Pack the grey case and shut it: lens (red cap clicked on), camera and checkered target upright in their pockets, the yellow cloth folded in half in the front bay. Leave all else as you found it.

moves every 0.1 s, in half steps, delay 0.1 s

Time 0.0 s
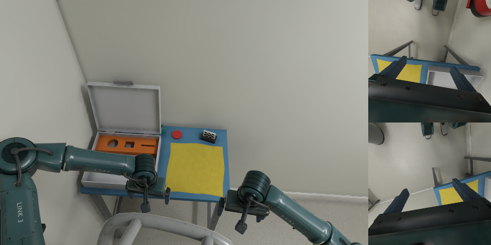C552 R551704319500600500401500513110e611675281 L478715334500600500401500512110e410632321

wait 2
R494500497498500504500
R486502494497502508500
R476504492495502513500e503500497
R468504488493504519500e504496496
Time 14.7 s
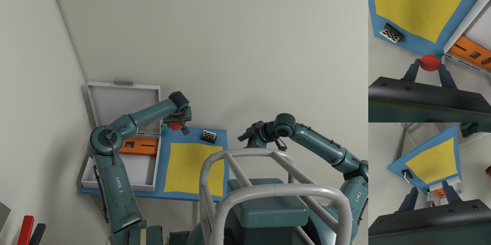C552 R555706388446582518469500405057e650686347 L495715417494595530402500481048e451651346

R400460547511510536500 L436416480500494500500e461458460
R400464553510510534500 L430418488500494500500
R400468556511510533500 L427418494499492501500
R402474559511508530500 L427420496499492501500
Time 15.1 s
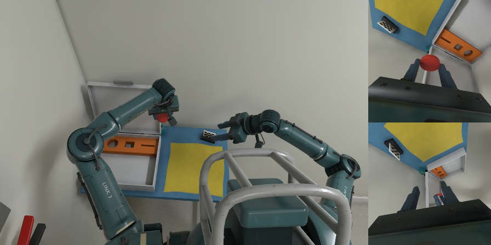C552 R532697400427562529461498408053e636692357 L479695413492595529403500475048e441641336

R404480560510508529500e431522531 L427420496500494500500
R406484563509508527500e426518529 L424422496500494500500
R406486566509508525500 L427424496500492500500
R407488568509508525500 L435430497
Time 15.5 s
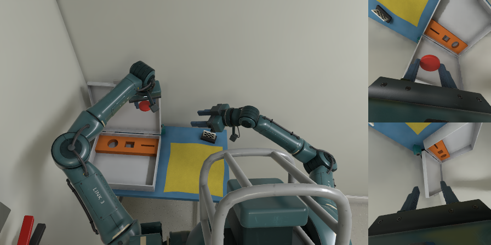C552 R512693413418545536457495410053e620696364 L464679412491595529405500470048e436637330

R409488566509508525500 L446442497499494501500
R410488568507508523500 L468466497
R412488566507506523500
R420490561509506522500
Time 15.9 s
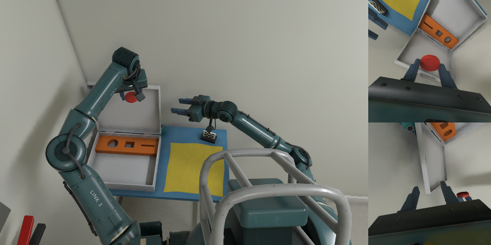C552 R492691427414529542454492411053e601699367 L456670412490596528405500468048e436635328

R434492549506506519500
R462496529504504510500
R487500512
hold
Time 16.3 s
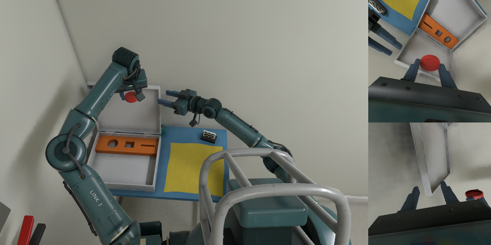C552 R483690433413520545453491412053e590698367 L456671412490596528405499468048e436635328

hold
hold
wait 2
R484504512
R463508522
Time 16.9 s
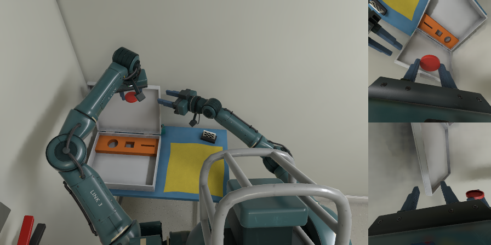C552 R483690433413520545453491412053e590698367 L456671412490596528405499468048e436635328

R455508525
R462508521503500500488
R478502496509498495500
R492496467518494490500
